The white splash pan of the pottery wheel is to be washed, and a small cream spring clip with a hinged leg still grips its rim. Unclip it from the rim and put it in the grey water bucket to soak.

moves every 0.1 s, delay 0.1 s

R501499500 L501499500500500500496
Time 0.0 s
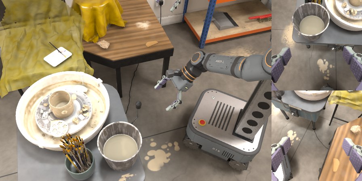C553 R543714567443566452437501577106e647670555 L532721412438575478465499594106e607628374

L497496504501498500500
L491493510504496500492
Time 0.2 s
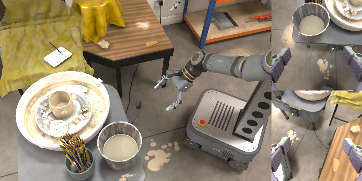C553 R543714567443567452437501577106e647670555 L532721412438575478465499594106e607628374

L480487520508490499500
L468481531513484499495
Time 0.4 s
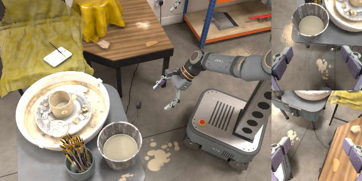C553 R543714567443567452437501577106e647670555 L531720413439576478462497593098e607628374

L458475541518478498500
L453472548523473497496
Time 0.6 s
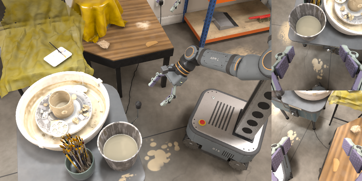C553 R543714567443567452437501577106e647670555 L526717417441578477455491589095e606632376

L451471551526470497500
L451471552529468497496
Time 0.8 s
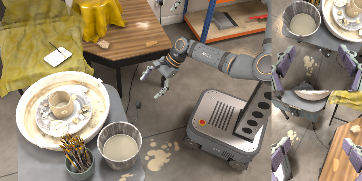C553 R543714567443567452437501577106e647670555 L518713424446581478442482579091e605640380

L452471551530467497500
L452471551530466496496
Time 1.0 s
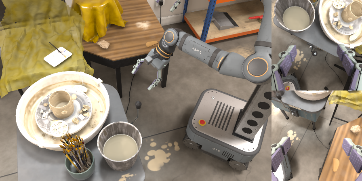C553 R543714567443567452437501577106e647670555 L511710432451585482429473565087e602650388

L453471549530466496500
L454472548530465496496
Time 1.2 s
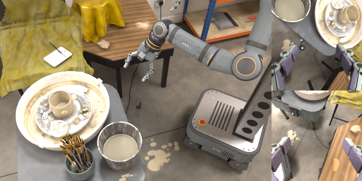C553 R543714567443567452437501577106e647670555 L503705439455589487418465546083e597656397

L455472548529465497500
L455472548529465497497
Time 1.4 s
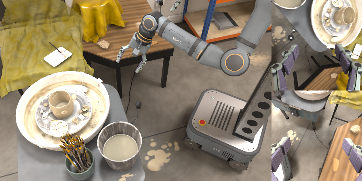C553 R543714567443567452437501577106e647670555 L496702446459591493411462524079e590660406

L454471548529465497500
L453470548529465497496
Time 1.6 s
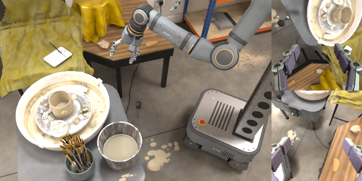C553 R543714567443567452437501577106e647670555 L489698453462592500408462501076e583661415

L451469549529466497500
L449469551529466498496
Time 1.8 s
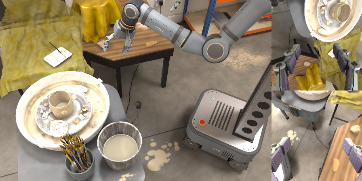C553 R543714567443567452437501577106e647670555 L481694460463593507409465478072e577660423

L449469551527468498500
L450469550525470498496
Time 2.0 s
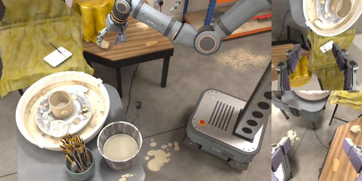C553 R543714567443567452437501577106e647670555 L473689468463592514414472457068e570657430

L456472544520476498500
L464477535515482499500
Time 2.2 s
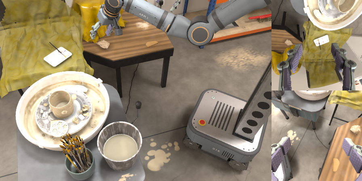C553 R543714567443567452437501577106e647670555 L465685476462590520422480441064e564652438

L476484523510488500500
L487490512
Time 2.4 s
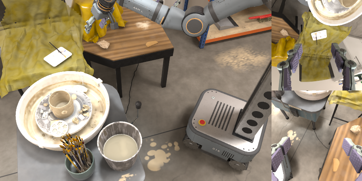C553 R543714567443567452437501577106e647670555 L460681482461589524427486433064e560647444

hold
hold
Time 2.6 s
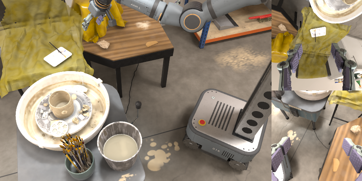C553 R543714567443567452437501577106e647670555 L457680484460588525430488430064e558644446

hold
hold
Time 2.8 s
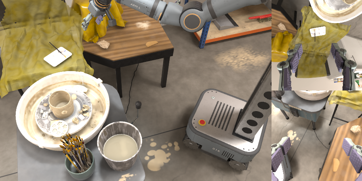C553 R543714567443567452437501577106e647670555 L457680484459588525430488429064e558644447

hold
hold
L502498499
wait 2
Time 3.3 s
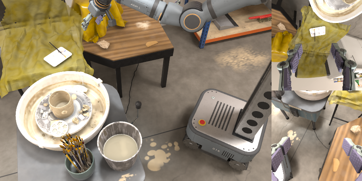C553 R543714567443567452437501577106e647670555 L457680484459588525430488429064e558644447

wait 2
R501501500 L502501500
R501505500e498505501 L502504500e499504502
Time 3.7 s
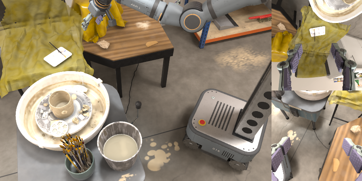C553 R543714567443567452437501577106e647670555 L457680483459588525430488429064e558644447

R502510500e498511501 L502510500e499510502
R502516500e498517501 L502515500e499516502
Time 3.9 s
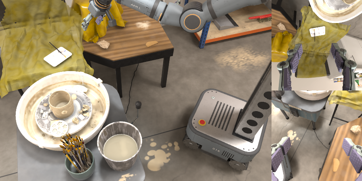C553 R543715567443567452437501577106e647670555 L457680483459588525430488429064e558644446

R501521500e498522501 L501520500e499521502
R501526500e498526501 L501525500e499525502
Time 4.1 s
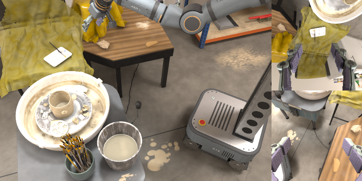C553 R543717567443567452437501577106e647673555 L457683483459588525430488429064e558647447

R501530500e498528501 L501530500e499528502
R501534500e497529501 L502534500e500529502
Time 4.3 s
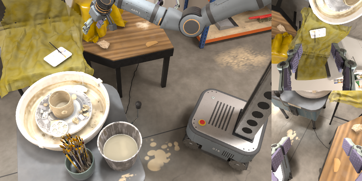C553 R543721567443567452437501577106e647677555 L457686483459588525430488429064e558650447

R501533500e498529501 L502533500e500529502
R501532500e498529501 L502532500e500529502
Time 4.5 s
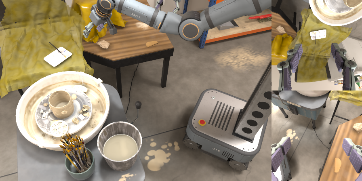C553 R543726567443567452437501577106e647681555 L457691483459588525430488429064e558655447

R501530500e498529501 L502530500e499528502
R501529500e498529501 L502529500e499528502
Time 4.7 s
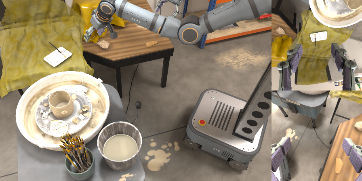C553 R543731567443567452437501577106e647686555 L457697483459588525430488429064e558660447

R501530500e498529501 L502529499e499528502
R501528500e498529501 L501528499e499528502
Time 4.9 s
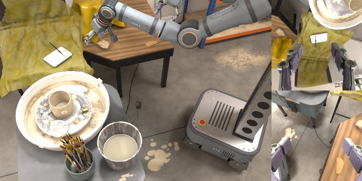C553 R543736567443567452437501577106e647690555 L457701483459588525430488429064e558664447

R501529500e498529501 L501528499e499528502
R501528500e498529501 L501527500e499528502
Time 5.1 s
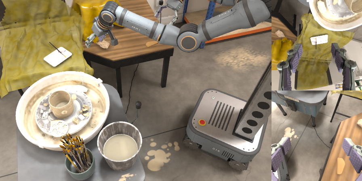C553 R543741567443567452437501577106e647695555 L457706483459588525430488429064e558669446

R501529500e498529501 L501529500e499528502
R501528500e498529501 L502528500e499528502
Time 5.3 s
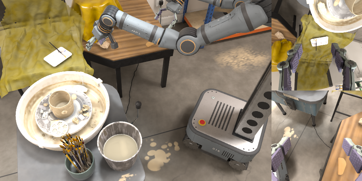C553 R543745567443567452437501577106e647699555 L457710483459588525430488429064e558673446

R501528500e498529501 L502528500e499528502
R501529500e498529501 L502528500e499528502
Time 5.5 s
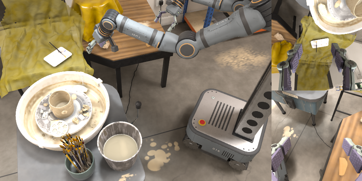C553 R543750567443567452437501577106e647704555 L457715483459588525430488429064e558678447

R501528500e498529501 L501528500e499528502
R501528500e498529501 L501528500e499528502
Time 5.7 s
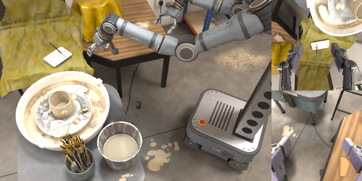C553 R543754567443567452437501577106e647708555 L457719483459588525430488429064e558682446

R501528500e498529501 L501528500e499528502
R501528500e498529501 L501528500e499528502
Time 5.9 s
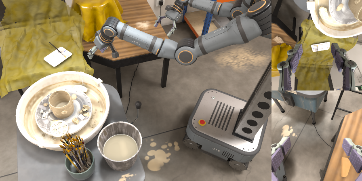C553 R543759567443567452437501577106e647713555 L457724483459588525430488429064e558687447

R501529500e498529501 L502528500e499528502
R501529500e498529501 L502529500e499528502
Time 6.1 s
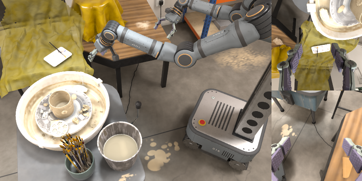C553 R543763567443567452437501577106e647717555 L457728483459588525430488429064e558691447

R501528500e499529501 L502527500e499528502
R501529500e498529501 L501529500e499528502
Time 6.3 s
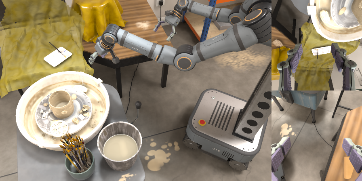C553 R543768567443567452437501577106e647722555 L457733483459588525430488429064e558696447

R501528500e499529501 L501528500e499528502
R501529500e498529501 L501529500e499528502
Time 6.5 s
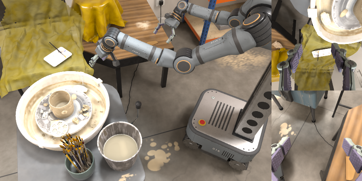C553 R543772567443567452437501577106e647726555 L457737483459588525430488429064e558700447

R501529500e498529501 L501528500e499528502
R501528500e498529501 L501528500e499528502
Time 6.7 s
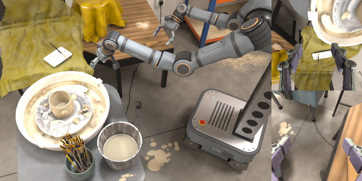C553 R543777567443567452437501577106e647731555 L457742483459588525430488429064e558705447

R501528500e499529501 L501527500e499528501
R501528500e499529501 L501528500e499528501
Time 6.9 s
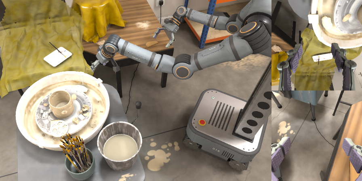C553 R543781567443567452437501577106e647735555 L457747483459588525430488429064e558709447

R501528500e499529501 L501527500e499528501
R501526500e499529501 L501525500e499528501
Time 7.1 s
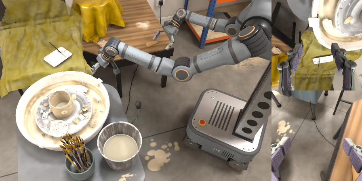C553 R543785567443567452437501577106e647740555 L457751483459588525430488429064e558714447

R501521500e499528501 L501521500e498526501
R501516500e499522501 L501515500e498520501
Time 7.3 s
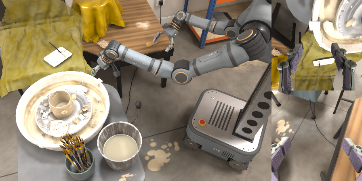C553 R543790567443567452437501577106e647744555 L457755483459588525430488429064e558718447

R501510500e499514501 L501509500e499513501
hold
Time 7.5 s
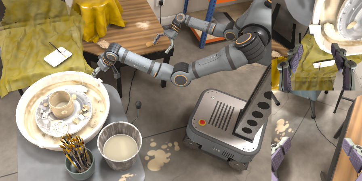C553 R543793567443567452437501577106e647748555 L457758483459588525430488429064e558722447

hold
hold
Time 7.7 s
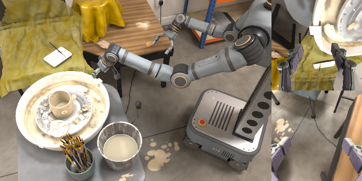C553 R543794567443567452437501577106e647750555 L457759483459588525430488429064e558724447

hold
L501506499
L501512499500500500497
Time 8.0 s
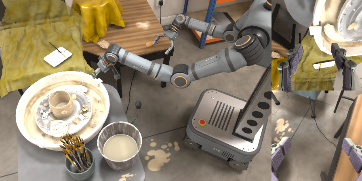C553 R543794567443567452437501577106e647750555 L457759483459588525430488429064e558724447

L501522499
L499530500500500500495
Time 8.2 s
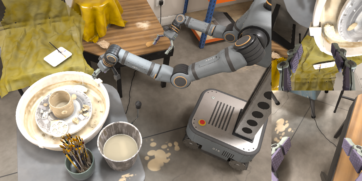C553 R543794567443567452437501577106e647750555 L457761483459588525430488429064e558724447

L496535501
L493536503
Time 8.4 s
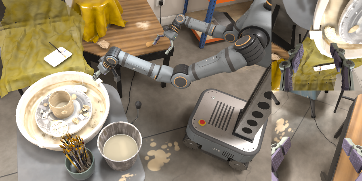C553 R543794567443567452437501577106e647750555 L457765483459588525430488429059e558725447

L492531505
L493524505500499501460
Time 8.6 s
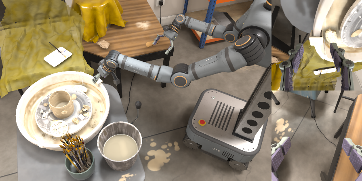C553 R543794567443567452437501577106e647750555 L456771483459588525430488429059e558724448

L496515504500500501460
L498507503500500501460
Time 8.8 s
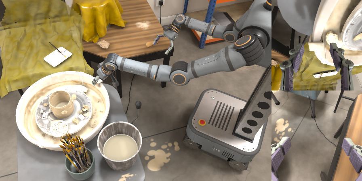C553 R543794567443567452437501577106e647750555 L454775484459588525430488429054e557722450

L500502501500500500460
L500500500500500500468
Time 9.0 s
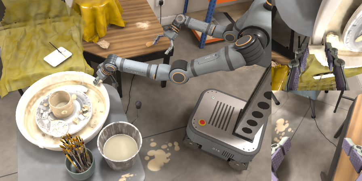C553 R543794567443567452437501577106e647750555 L454777485459588525430488429032e556721451

hold
hold
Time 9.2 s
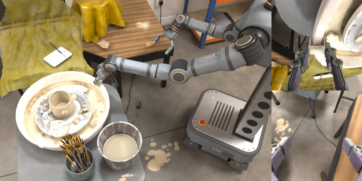C553 R544794567443567452437501577106e647750555 L454777485459588525430488429031e556721451

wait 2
L501494501
L502487501
